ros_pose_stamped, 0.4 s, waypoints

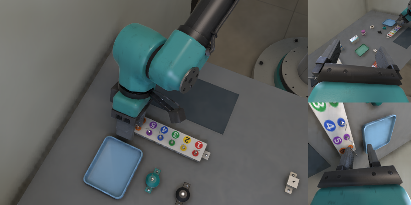R 928 -32 41, 42 27 -87, 73 46 50, 39. L 560 336 293, 97 -7 -25, -17 -89 -42, 94. Camera 968 189 656, -17 -35 -92, -83 55 -6
right_pose: {position: {x: 0.9276, y: -0.0317, z: 0.0413}, orientation: {x: 0.466, y: 0.846, z: 0.226, w: 0.126}}
right_gripper: {position: 0.0386}
left_pose: {position: {x: 0.5598, y: 0.3360, z: 0.2932}, orientation: {x: -0.762, y: 0.204, z: -0.603, w: 0.116}}
left_gripper: {position: 0.0940}

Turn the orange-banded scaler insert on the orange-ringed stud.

right_pose: {position: {x: 0.9190, y: -0.0061, z: 0.0401}, orientation: {x: 0.467, y: 0.842, z: 0.234, w: 0.132}}
right_gripper: {position: 0.0357}
left_pose: {position: {x: 0.5601, y: 0.3360, z: 0.2929}, orientation: {x: -0.762, y: 0.204, z: -0.603, w: 0.116}}
